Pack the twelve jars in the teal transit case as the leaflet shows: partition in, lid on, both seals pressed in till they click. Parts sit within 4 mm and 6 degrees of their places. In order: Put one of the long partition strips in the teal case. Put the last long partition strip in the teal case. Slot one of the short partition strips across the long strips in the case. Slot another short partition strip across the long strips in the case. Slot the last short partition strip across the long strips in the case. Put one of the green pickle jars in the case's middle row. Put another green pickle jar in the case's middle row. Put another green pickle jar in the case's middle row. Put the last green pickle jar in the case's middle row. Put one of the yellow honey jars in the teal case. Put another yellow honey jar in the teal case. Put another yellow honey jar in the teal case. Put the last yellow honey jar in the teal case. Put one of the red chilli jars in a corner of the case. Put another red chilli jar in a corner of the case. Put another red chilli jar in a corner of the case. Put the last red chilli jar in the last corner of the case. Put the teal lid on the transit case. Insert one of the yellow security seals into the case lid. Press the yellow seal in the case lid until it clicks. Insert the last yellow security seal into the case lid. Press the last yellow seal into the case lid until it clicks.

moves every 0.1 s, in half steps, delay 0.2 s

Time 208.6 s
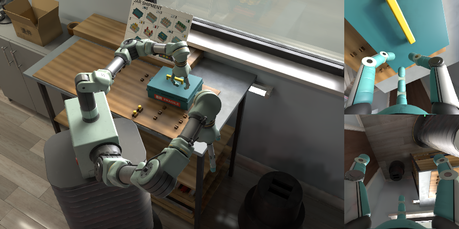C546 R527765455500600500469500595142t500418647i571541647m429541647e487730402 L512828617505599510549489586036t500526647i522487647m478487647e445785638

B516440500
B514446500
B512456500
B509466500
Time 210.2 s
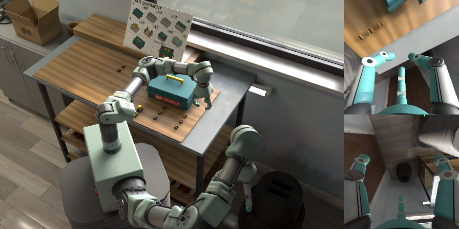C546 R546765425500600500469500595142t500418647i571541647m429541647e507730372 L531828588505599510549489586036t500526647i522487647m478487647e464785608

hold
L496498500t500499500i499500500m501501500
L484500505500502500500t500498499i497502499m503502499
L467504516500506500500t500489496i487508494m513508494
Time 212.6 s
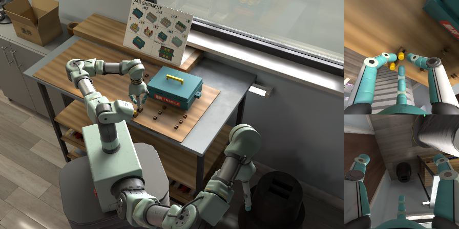C546 R546765426500600500469500595142t500418647i571541647m429541647e507730373 L449847612500600500584500555026t500521646i518489646m482489646e378785605

hold
L498510498
L500522498
L500528498
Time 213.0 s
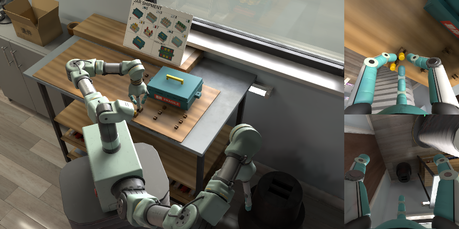C546 R546765426500600500469500595142t500418647i571541647m429541647e507730372 L449848612500600500584500555026t500521646i518489646m482489646e378785605

L500522498
L498512498
hold
hold
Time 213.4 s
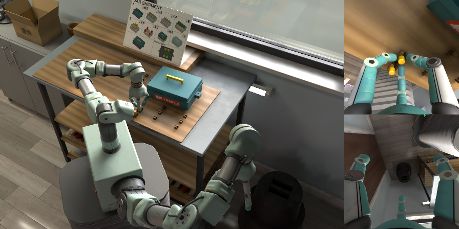C546 R546765426500600500469500595142t500418647i571541647m429541647e507730372 L449852612500600500584500555026t500521646i518489646m482489646e379785606

hold
Lt500497500i498502500m503502500
Lt500496500i492505500m508505500
Lt500496500i495503500m504502500
Lt500496500i496502500m504502500
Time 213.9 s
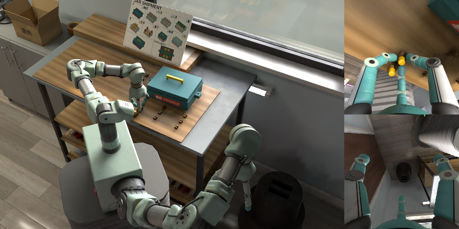C546 R546765426500600500469500595142t500418647i571541647m429541647e507730372 L449852612500600500584500555021t500519646i516491646m484491646e379785606

Lt500496500i497502500m503502500
Lt500496500
Lt500493496i490506494m511506494
Lt500485491i480512486m520512486
L500496498t500483490i478513484m522513484
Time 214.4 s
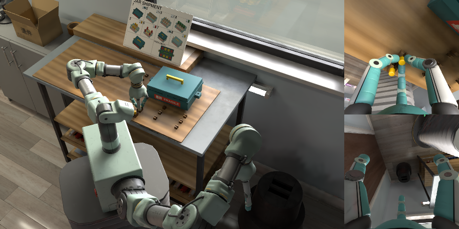C546 R546765426500600500469500595142t500418647i571541647m429541647e507730372 L449852612500600500584500555011t500514646i512493647m488493647e379785606

L500482498t500485491i480511486m520511486
L500464500t500484491i479512485m521512485
L500434502
L501408510t500483490i478513484m522513484
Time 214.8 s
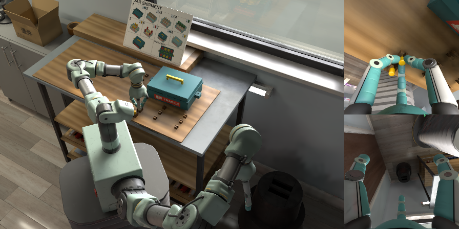C546 R546765426500600500469500595142t500418647i571541647m429541647e507730372 L449851612500600500584500555009t500513645i511494645m489494646e379785606

L506388530498500496500e512490505
L513386553496502492500e521494511
L523402583493502488500e535498518
L528426606493502486500
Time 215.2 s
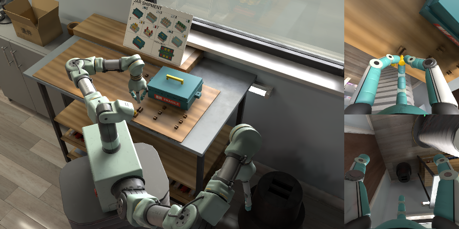C546 R546765426500600500469500595142t500418647i571541647m429541647e507730372 L449836615502600500584499555009t500513645i510494645m489494646e379784606

L532456624493502486500
L534478632493502486500
L534498634493502486500
L536510634495502486500
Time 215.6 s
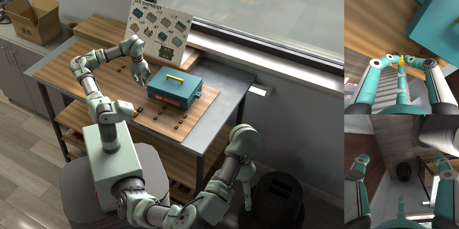C546 R546765426500600500469500595142t500418647i571541647m429541647e507730373 L455824636510599494584494554009t500513645i510494645m489494646e388783610

L531530622497500488500
L528546604498500492500
L516554569500500496500
L508548538m523514483
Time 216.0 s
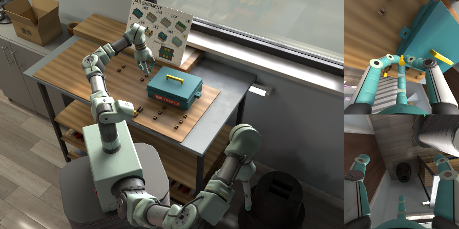C546 R546765426500600500469500595142t500418647i571541647m429541647e507730372 L461827656517598490584491553009t500513645i510494645m489494646e402787615

L501528512
hold
hold
hold
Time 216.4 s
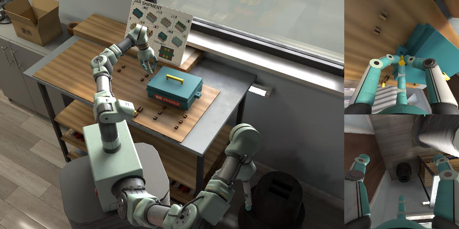C546 R546765426500600500469500595142t500418647i571541647m429541647e507730372 L463835663518598489584490553009t500513645i510494645m489494646e406788616

hold
L500502496502500500500
L500506496
L500512494
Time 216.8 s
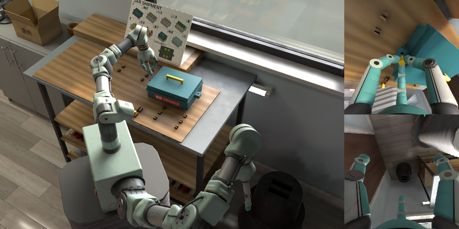C546 R546765426500600500469500595142t500418647i571541647m429541647e507730372 L463835663518598490584490553009t500513645i510494645m489494646e406788616

L500516494
L502520494
L504522494
L504522494
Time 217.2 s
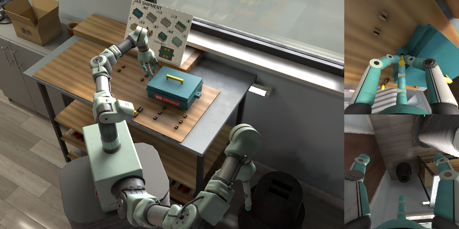C546 R546765426500600500469500595142t500418647i571541647m429541647e507730372 L463838662518598491584489553009t500513645i510494645m489494646e405789616

L502518494
L500510496
Li478514483
hold
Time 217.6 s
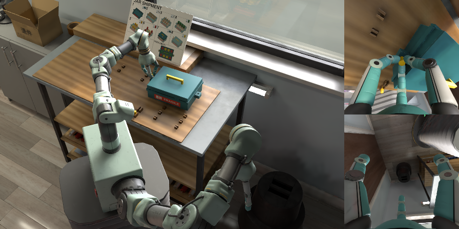C546 R546765426500600500469500595142t500418647i571541647m429541647e507730372 L464841662518598491584489553009t500513645i510494645m489494645e405789616

Lt500482490i477514483m524514482
Lt500481489i476514482m525514481
L500504498i476515482
L498498498
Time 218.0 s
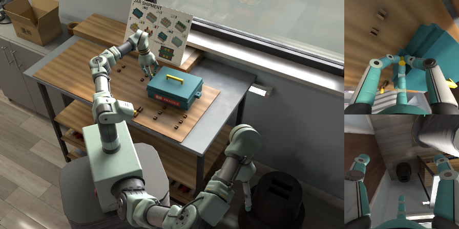C546 R546765426500600500469500595142t500418647i571541647m429541647e507730373 L464841662519598491584489553009t500513645i510494645m489494645e405789616

L496490498500500500500
L496480498
L494468498
L492466496
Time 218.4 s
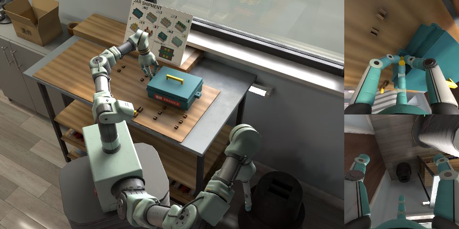C546 R546765426500600500469500595142t500418647i571541647m429541647e507730372 L464841662518598491584489553009t500513645i510494645m489494645e404789616

L492468496
hold
L498488498
hold
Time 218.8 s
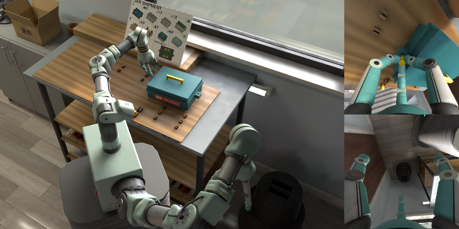C546 R546765426500600500469500595142t500418647i571541647m429541647e507730372 L462835662519598491584489553009t500513645i510494645m490494645e404788616

hold
hold
hold
hold
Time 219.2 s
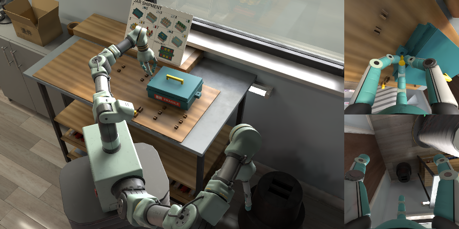C546 R546765426500600500469500595142t500418647i571541647m429541647e507730372 L463835662519598491584489553009t500513645i510494645m490494645e404788616

L498496496
hold
L498496496
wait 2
L500500496
L502504498
L502510498
L502516498
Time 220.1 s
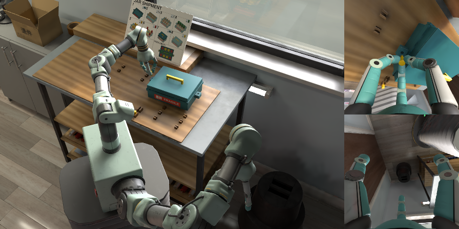C546 R546765426500600500469500595142t500418647i571541647m429541647e507730372 L463835662519598491584489553009t500513645i510494645m490494645e404788616

L502520496
L502520496
L502518496
L502514496
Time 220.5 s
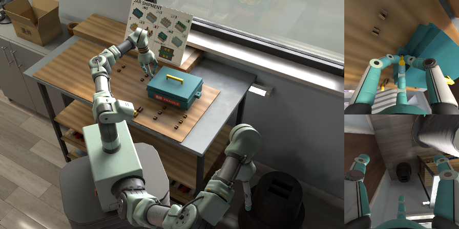C546 R546765426500600500469500595142t500418647i571541647m429541647e507730372 L463839662519598491584489553009t500513645i510494645m490494645e404789616

L502510494m524515481
L500502496
hold
hold
